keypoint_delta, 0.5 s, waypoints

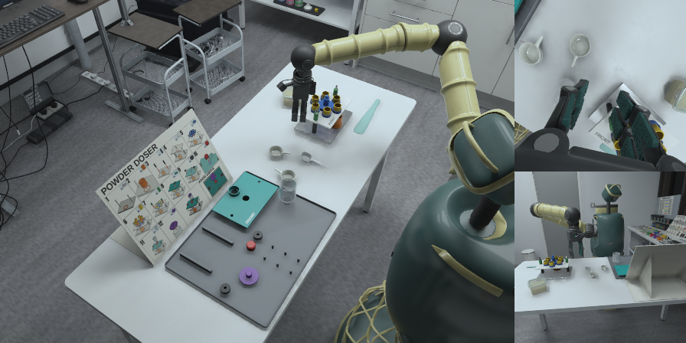R 143 1030 1207, 0 100 1, 12 -1 99, 48. Base. Camera 1185, -1 75 67, 100 1 0

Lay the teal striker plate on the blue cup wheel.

R371545353483499502514500494 B500500500
